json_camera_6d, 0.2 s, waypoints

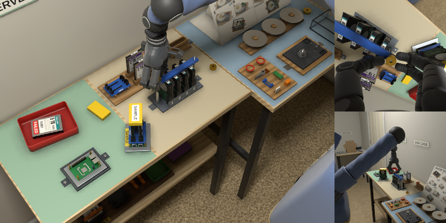R -32 -104 1399, 0 61 80, -37 74 -56, 24, tips 0 -24 158, 15 22 159, -15 23 160. Camera 1170, 0 -61 -79
{"arm": {"position": [-0.032, -0.104, 1.399], "rotation": [0.929, 0.297, -0.222, -0.371, 0.737, -0.564], "gripper": 0.024, "thumb": [0.000, -0.024, 0.158], "index": [0.015, 0.022, 0.159], "middle": [-0.015, 0.023, 0.160]}}

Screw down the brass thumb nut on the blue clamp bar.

{"arm": {"position": [-0.033, -0.104, 1.398], "rotation": [0.998, -0.041, 0.039, 0.056, 0.793, -0.607], "gripper": 0.024, "thumb": [0.000, -0.024, 0.159], "index": [0.015, 0.023, 0.160], "middle": [-0.015, 0.023, 0.160]}}
